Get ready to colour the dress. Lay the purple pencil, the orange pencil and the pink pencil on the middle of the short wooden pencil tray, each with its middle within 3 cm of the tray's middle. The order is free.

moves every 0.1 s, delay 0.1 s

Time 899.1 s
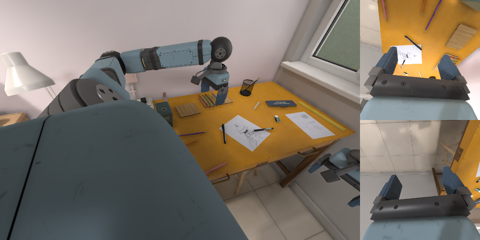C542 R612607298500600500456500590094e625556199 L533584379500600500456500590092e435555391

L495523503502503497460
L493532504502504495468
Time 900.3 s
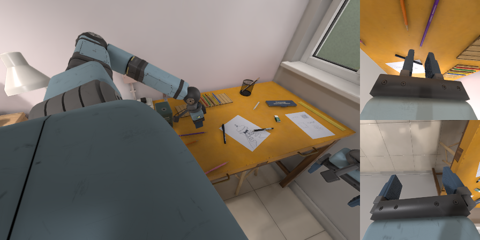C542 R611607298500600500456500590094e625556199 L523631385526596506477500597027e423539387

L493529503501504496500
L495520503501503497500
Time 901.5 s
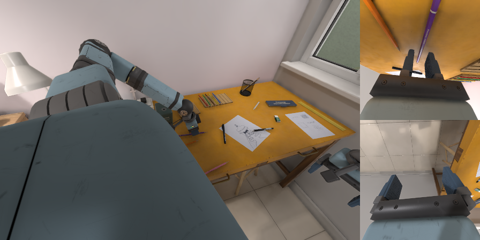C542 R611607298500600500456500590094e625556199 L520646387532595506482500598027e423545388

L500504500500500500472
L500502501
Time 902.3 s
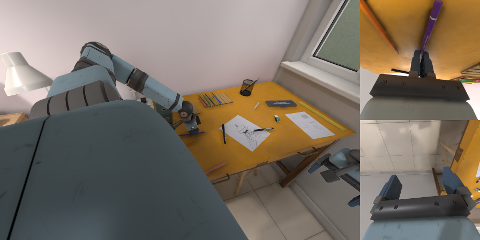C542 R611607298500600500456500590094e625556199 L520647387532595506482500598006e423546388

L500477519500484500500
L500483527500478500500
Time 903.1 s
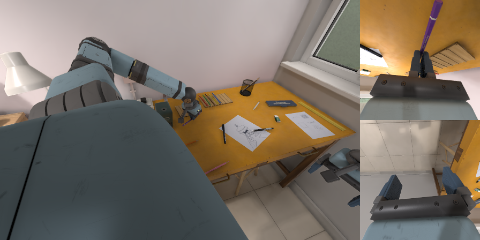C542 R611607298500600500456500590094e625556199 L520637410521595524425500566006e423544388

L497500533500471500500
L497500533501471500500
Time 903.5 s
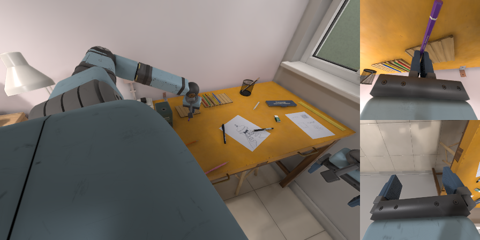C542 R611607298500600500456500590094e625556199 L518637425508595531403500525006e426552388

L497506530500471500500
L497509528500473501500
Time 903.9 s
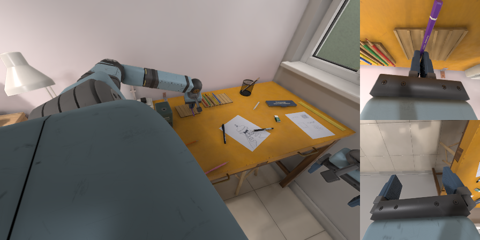C542 R611607298500600500456500590094e625556199 L517639438494595531402500482006e432563388

L499506509500491500500
hold
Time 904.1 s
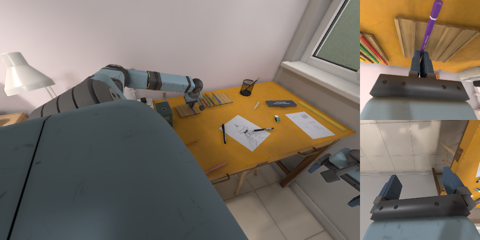C542 R611607298500600500456500590094e625556199 L517642442490595531405500468006e435567388

hold
L500500500
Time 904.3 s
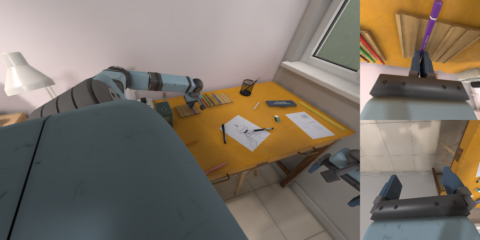C542 R611607298500600500456500590094e625556199 L516642443489595530406500465006e435569388

hold
L500501500
L500503501
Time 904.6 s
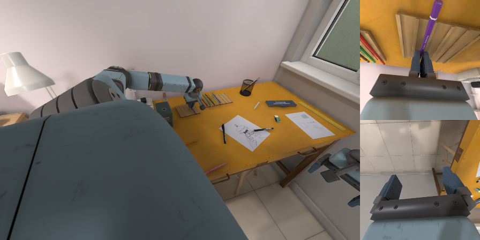C542 R611607298500600500456500590094e625556199 L516642443489595530406500466006e435568388

L500506502e503501501
L501507501
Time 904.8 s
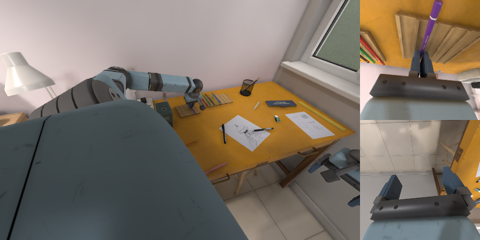C542 R611607298500600500456500590094e625556199 L516643444489595530406500466006e436569388

L500506501501500500510
L500503500501500500508
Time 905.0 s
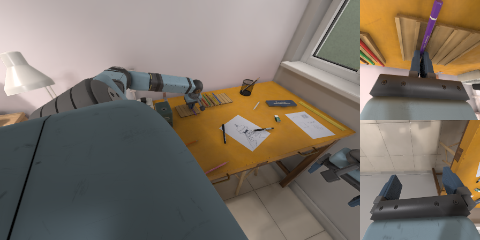C542 R611607298500600500456500590094e625556199 L517645444489595530406500466006e436569388

hold
L500500500
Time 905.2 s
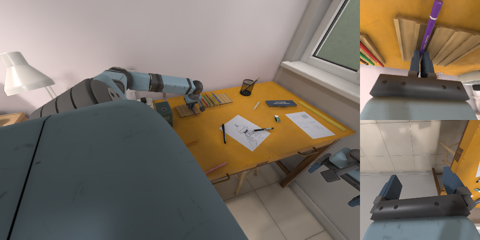C542 R611607298500600500456500590094e625556199 L517645444489594531406500466014e436569388

L500499500
L499493497499501500500
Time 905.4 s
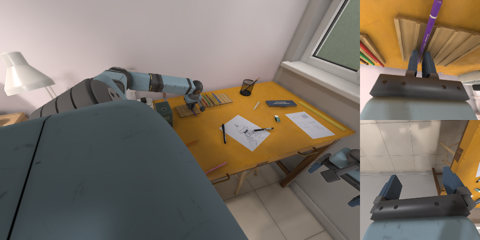C542 R611607298500600500456500590094e625556199 L517645444489594531406500466014e436569388

L499487492500504500500
L498483480500512500500
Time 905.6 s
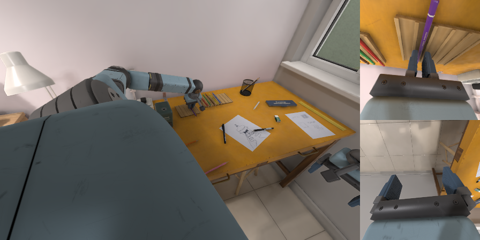C542 R611607298500600500456500590094e625556199 L516643443489595531406500467014e436568388

L497482467500520500500
L496488457500526500500
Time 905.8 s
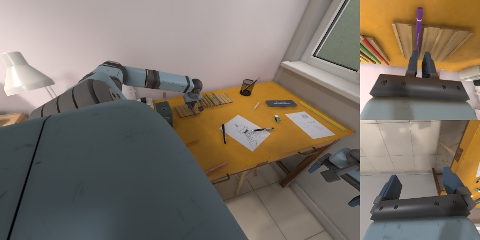C542 R611607298500600500456500590094e625556199 L516639437493594532402500478014e432564388

L496496452500528500514
L495500451499529500500
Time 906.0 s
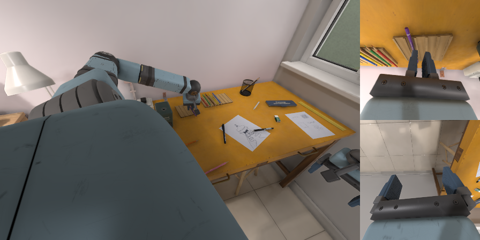C542 R612607298500600500456500590094e625556199 L515637427500594533400500499014e428555388

L495500450499529501500
L495500449500529501500
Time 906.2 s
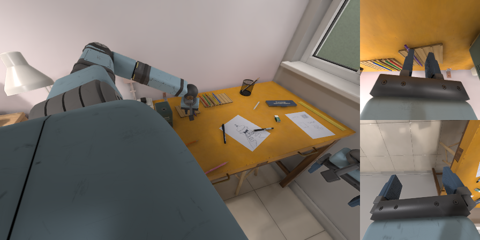C542 R611607298500600500456500590094e625556199 L514637417507594532402500520028e424547388

L496500449499529500500
L495501449499529500500
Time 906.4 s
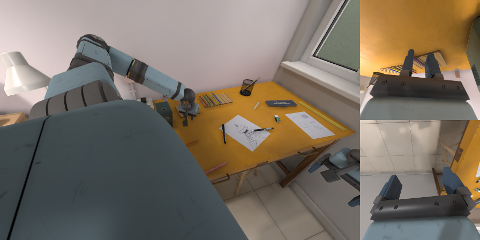C542 R611607298500600500456500590094e625556199 L513637405513594530409499542028e423541388

L495502449500529500500
L494505448499529500500
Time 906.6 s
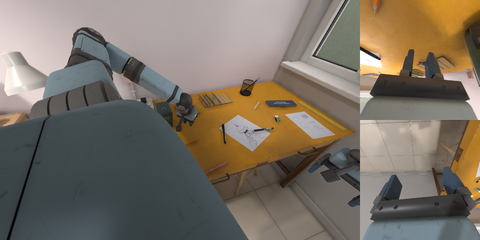C542 R611607298500600500456500590094e625556199 L512637394519594527420499561028e422536387

L494508449499528500500
L495510455499525500500
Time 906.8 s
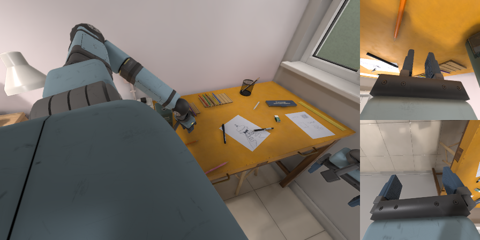C542 R611607298500600500456500590094e625556199 L511638383525595521436500577028e422533387

L496511463499520500500
L497509476500513500500
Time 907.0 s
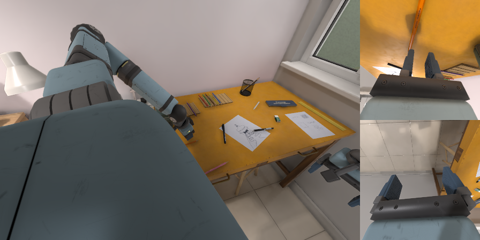C542 R611607298500600500456500590094e625556199 L510641373528595516451500587028e422533387

L498506488500506500500
L499503496500502500500
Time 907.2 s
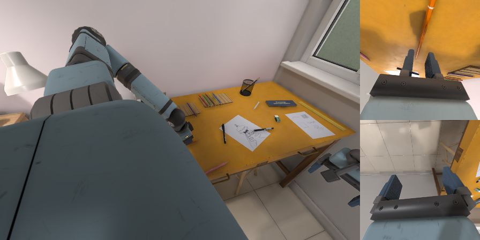C542 R611607298500600500456500590094e625556199 L509642369529595514458500591028e422535387

hold
hold
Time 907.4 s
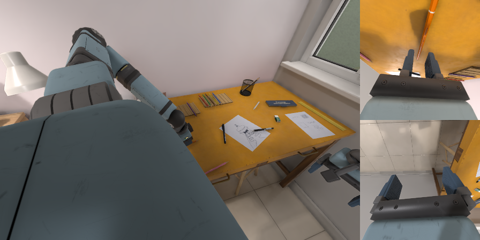C542 R611607298500600500456500590094e625556199 L509643368530595514459500591028e422536387

L501504501
L501508501
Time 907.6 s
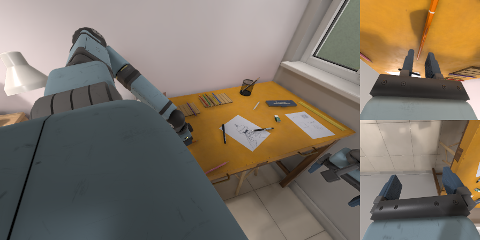C542 R611607298500600500456500590094e625556199 L509643368530595514459500591028e422536387

L500510500
L500510500
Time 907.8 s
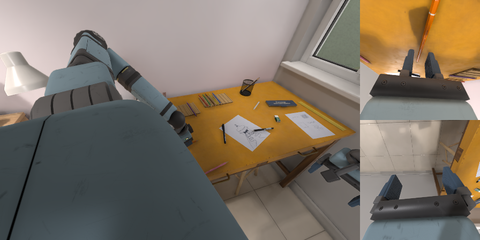C542 R611607298500600500456500590094e625556199 L509645368530595514459500591028e422538387

L500507500
L500504500500500500472
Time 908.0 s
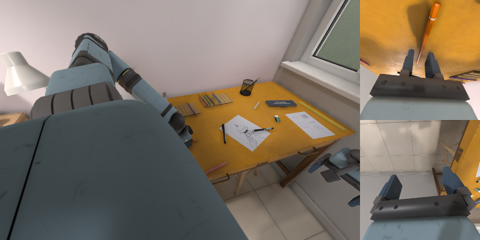C542 R611607298500600500456500590094e625556199 L509647368530595514459500591028e422540387

L500502501
hold
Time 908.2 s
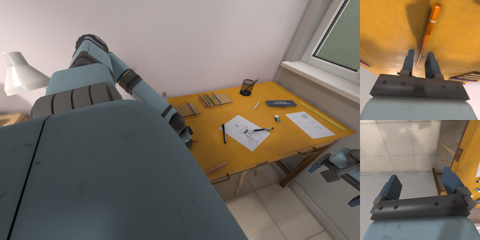C542 R611607298500600500456500590094e625556199 L509648368530595514459500591017e422541387

L500500500
L500499500
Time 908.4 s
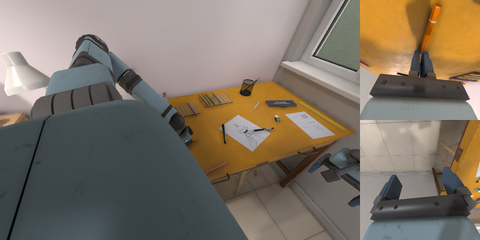C542 R611607298500600500456500590094e625556199 L509648368530595514459500591006e422541387

L500493500
L501485503500498500500
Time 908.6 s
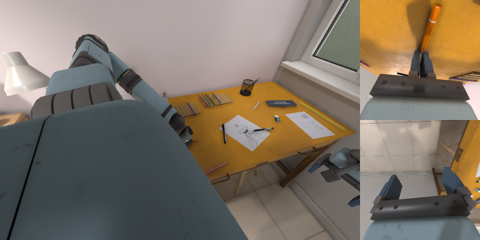C542 R611607298500600500456500590094e625556199 L509648368529595514459500591006e422541387

L501478514500492500500
L502476527500485500500
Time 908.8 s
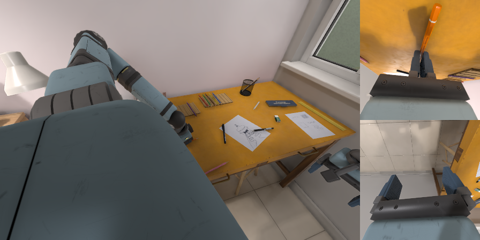C542 R611607298500600500456500590094e625556199 L509644370529595515456500590006e422538387

L502483539500478500500
L502491548500473500500
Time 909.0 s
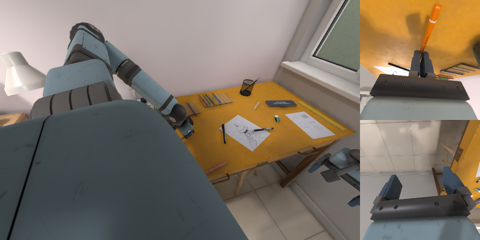C542 R611607298500600500456500590094e625556199 L510638377527595518444500583006e422533387

L502497551500471500500
L502499551500471500500
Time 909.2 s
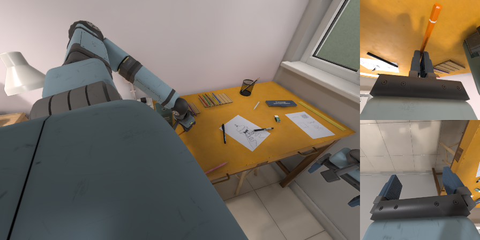C542 R611607298500600500456500590094e625556199 L510637388522595523427500569006e422531387

L502500550500471500500
L501500549501471500500
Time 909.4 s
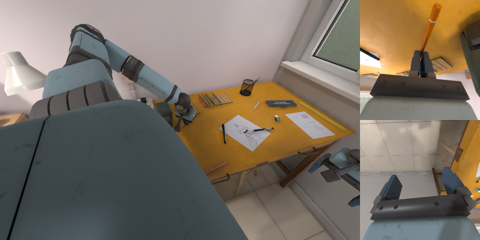C542 R611607298500600500456500590094e625556199 L510637399516595527414500551006e422534387

L501500550501471500500
L500501549501471500500
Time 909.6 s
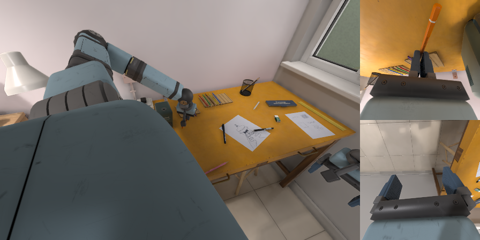C542 R611607298500600500456500590094e625556199 L511637410510595531405500530006e422538387

L501503548501472500500
L501506547500472500500
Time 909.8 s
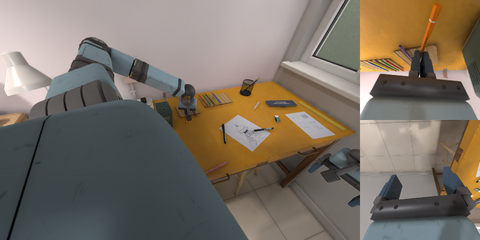C542 R611607298500600500456500590094e625556199 L511637421503595532400500508006e423543388

L501509544500473500500
L501510538501477500500
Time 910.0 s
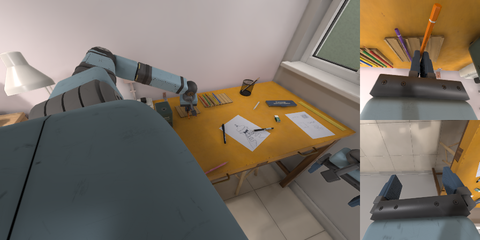C542 R611607298500600500456500590094e625556199 L511639432496595531401500486006e426551388

L500509526501484500500
L500506514501491500500
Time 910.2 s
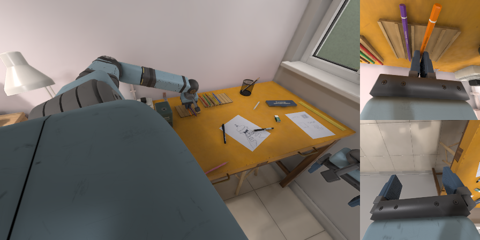C542 R611607298500600500456500590094e625556199 L511641439491595531404500471006e429559388

L500503505501496501500
hold
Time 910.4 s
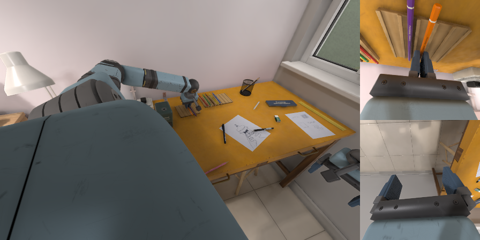C542 R611607298500600500456500590094e625556199 L511642441489595530406500465006e431562388

hold
L500500500
hold
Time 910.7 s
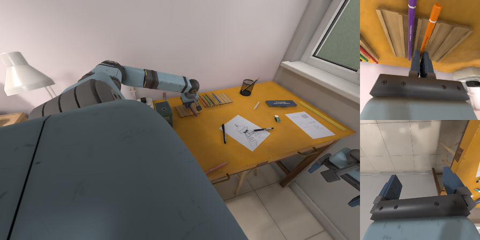C542 R612607298500600500456500590094e625556199 L511642441488594531406500465006e431563388

L500503501
L500507501
L500508500
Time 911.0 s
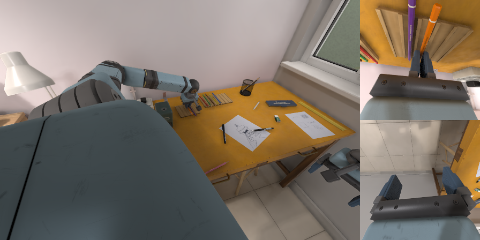C542 R611607298500600500456500590094e625556199 L511643442488594531406500465006e431563388

L500506500500500499510
L500502500500500499508
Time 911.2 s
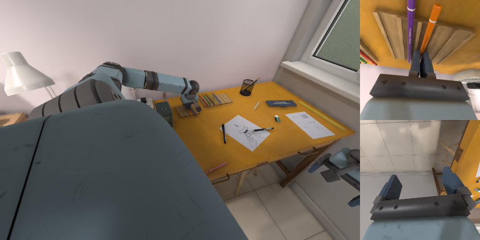C542 R611607298500600500456500590094e625556199 L511644442488594531406500465006e432565388

L500500500
hold
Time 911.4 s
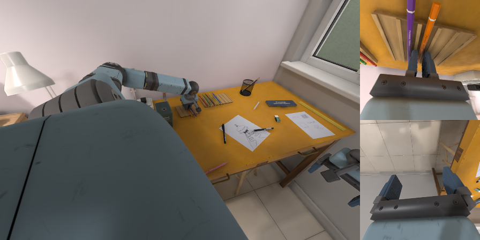C542 R611607298500600500456500590094e625556199 L511645442489595531406500465016e432565388

L500499499
L501493496500502500500
